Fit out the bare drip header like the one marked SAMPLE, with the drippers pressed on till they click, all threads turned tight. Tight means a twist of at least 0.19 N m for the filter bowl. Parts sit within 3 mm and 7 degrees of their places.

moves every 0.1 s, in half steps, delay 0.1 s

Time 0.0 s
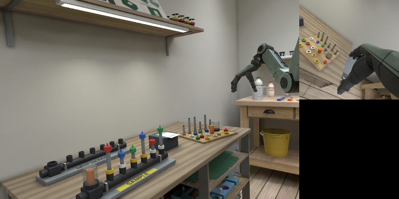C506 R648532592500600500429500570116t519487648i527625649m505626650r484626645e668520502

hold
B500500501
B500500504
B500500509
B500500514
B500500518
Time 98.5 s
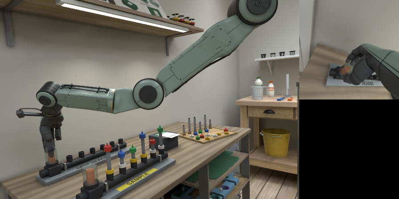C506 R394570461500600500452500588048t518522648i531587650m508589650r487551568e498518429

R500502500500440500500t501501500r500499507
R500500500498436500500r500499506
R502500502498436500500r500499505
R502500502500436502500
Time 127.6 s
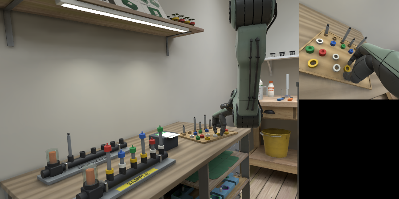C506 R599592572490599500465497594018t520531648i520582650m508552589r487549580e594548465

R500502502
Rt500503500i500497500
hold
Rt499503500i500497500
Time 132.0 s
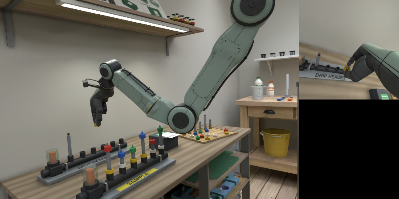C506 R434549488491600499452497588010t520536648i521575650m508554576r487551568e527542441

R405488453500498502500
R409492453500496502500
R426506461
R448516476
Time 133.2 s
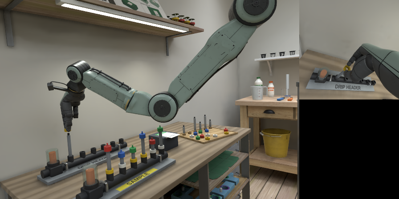C506 R409551476491600498450497587010t520536648i521575650m508554576r487551568e510530436

R502518502t499508498r500501500
R500522500
R500528500
R500540500
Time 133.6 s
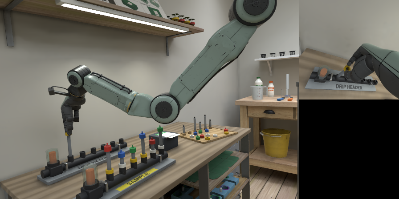C506 R409555476490600498450497587009t518536648i521576650m508554576r487552567e511531436

R500552500
R500556498
R500556498
R500556498
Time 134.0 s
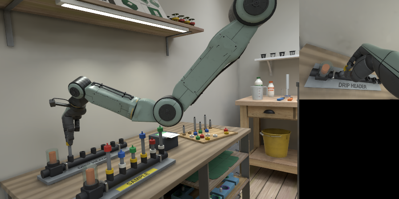C506 R408567476491600498450497586009t518536648i521576650m508554576r487552568e514533436

R500554498
R500540498
R500522500t502508498
hold
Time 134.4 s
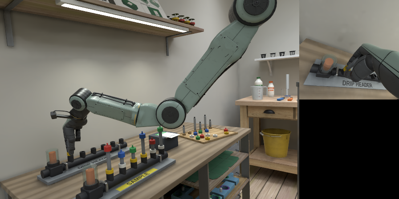C506 R409577475491600498450497587010t518536648i521575650m508554576r487552568e516535435

hold
R500502500500498500500t501506498i501494498
R500502500500496500500t500502500i500498500
R500500500500498500500t499500500i500501500
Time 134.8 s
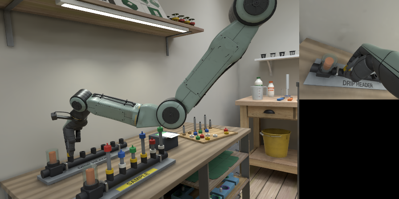C506 R409577475490600498449497586010t519536648i521575650m508554576r487552568e516536435

R500500500500502500500t500499500
Rt500499500i500501500
R502498500t500499500i500501500
R511478505t500497500i500503500
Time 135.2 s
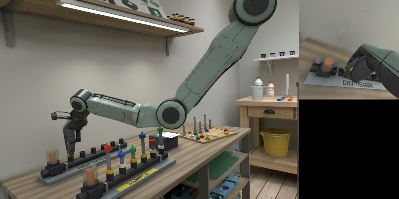C506 R409577475490600498449497586013t519534648i521577650m508554576r487552568e516536435

R524456515
R553456530500496498500i499503500m500499505r500498504
R581470544502494498500m500498508r500497507
R595482551500492498500t500499500m500498509r500497508
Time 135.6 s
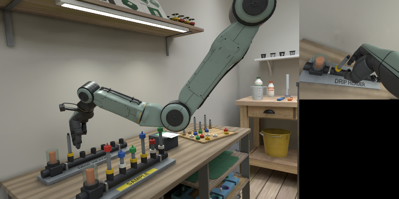C506 R417569480491600499448496585016t519532648i520581650m508553579r487550570e520538436

R596486554500492498500i500501500m500500507r500499507
R596488554500492498500m500501505r500500505
R597490552500492498500m500500503
R595490551500494498500m499500503
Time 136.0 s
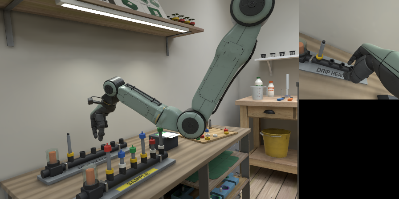C506 R439566492491600499443496582017t519531648i520582650m508552587r487548579e535547440

R596490554502494496500
R596490554502492496500
R595490551500492498500m500501500
R595490551500494498500
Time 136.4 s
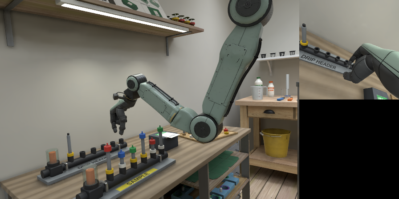C506 R460563504492600499438496578017t519531648i520582650m508552589r487549579e547551442

R594490553500494496500
R594490553500492496500
R595488551502492498500
R595488551502494498500
